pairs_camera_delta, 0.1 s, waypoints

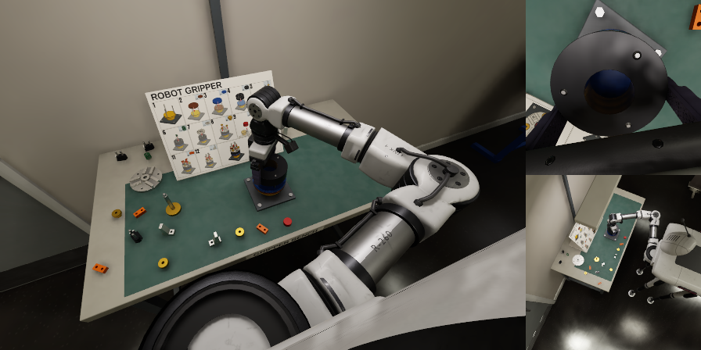R 6 -24 675, 1 63 77, -39 72 -58, 109. Base. Head -21 51. Camera 1470, 0 -63 -78

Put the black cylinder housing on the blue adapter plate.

position x=+0 y=+12 z=+14 rotation rx=-0.1 ry=-0.5 rz=+0.4 grip=-39 | base forward=+0 left=+0 turn_left=+0.0 | head pan=+0.3 tilt=+0.0
